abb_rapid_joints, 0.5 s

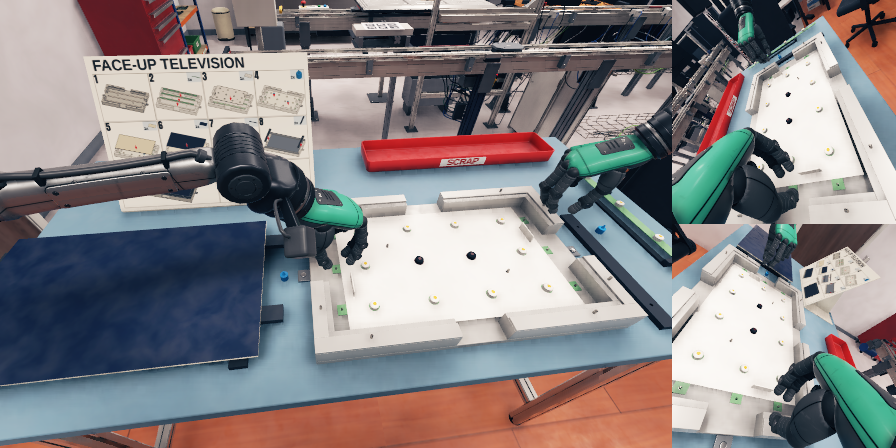R joints 86 74 -83 65 126 -82 -84, 487 -470 80, 0 0 -100, 32 95 0, 20, tips 15 30 124, 23 65 126, 6 64 126, -10 40 66, -21 39 60. L joints 91 37 -90 115 77 -53 12, 410 -46 78, -1 1 -100, -36 93 1, 20, tips 15 -30 124, 23 -64 126, 6 -65 126, -10 -40 66, -21 -39 60. Torso joints 258. Base. Head -6 40. Camera 132 -9 444, 69 -8 -72, -10 -99 1
T_ROB_R: MoveAbsJ [86.3,74.0,-82.6,65.1,125.5,-81.7,-84.1], vmax, fine, tool0;
T_ROB_R: g_MoveTo 19.9;
T_ROB_R: Set_thumb [15.1,29.6,124.0];
T_ROB_R: Set_index [23.4,64.5,125.7];
T_ROB_R: Set_middle [6.3,64.4,125.6];
T_ROB_R: Set_ring [-9.7,40.1,66.4];
T_ROB_R: Set_little [-21.3,39.2,59.7];
T_ROB_L: MoveAbsJ [90.9,36.5,-90.3,115.0,77.5,-52.7,12.3], vmax, fine, tool0;
T_ROB_L: g_MoveTo 19.6;
T_ROB_L: Set_thumb [14.7,-29.8,124.4];
T_ROB_L: Set_index [23.4,-64.4,125.9];
T_ROB_L: Set_middle [6.1,-64.5,125.8];
T_ROB_L: Set_ring [-9.8,-40.0,66.0];
T_ROB_L: Set_little [-21.5,-39.3,59.6];
Set_torso [257.7];
Set_base [0.0,0.0,0.0];
Set_head [-6.1,39.8];

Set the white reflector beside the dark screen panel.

T_ROB_R: MoveAbsJ [85.2,67.7,-82.8,63.2,124.7,-89.1,-96.6], vmax, fine, tool0;
T_ROB_R: g_MoveTo 19.7;
T_ROB_R: Set_thumb [15.2,29.3,124.1];
T_ROB_R: Set_index [23.4,64.1,124.9];
T_ROB_R: Set_ring [-9.7,40.2,66.5];
T_ROB_R: Set_little [-21.1,39.2,59.7];
T_ROB_L: MoveAbsJ [87.9,30.4,-89.4,106.3,91.7,-53.1,-15.9], vmax, fine, tool0;
T_ROB_L: g_MoveTo 19.7;
T_ROB_L: Set_thumb [14.7,-29.5,124.5];
T_ROB_L: Set_index [23.4,-64.3,125.9];
T_ROB_L: Set_middle [6.1,-64.7,125.8];
T_ROB_L: Set_little [-21.3,-39.3,59.7];
Set_torso [258.9];
Set_base [-0.1,0.0,0.0];
Set_head [-6.0,39.6];
